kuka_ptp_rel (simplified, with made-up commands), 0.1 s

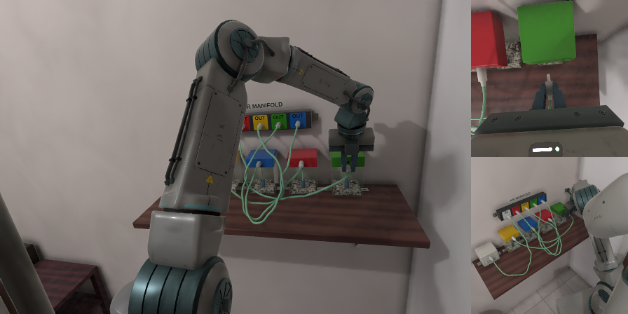R joints -18 34 -38 90 38 53 -54, 659 -53 128, 28 11 -95, 36 -93 -1, 13. Torso joints 453. Camera -108 -260 459, 73 59 -33, 59 -80 -12

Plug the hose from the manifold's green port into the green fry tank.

PTP_REL {A1 0.16, A2 0.31, A3 0.08, A4 -0.50, A5 0.05, A6 0.19, A7 0.11}
GRIP(0.5)
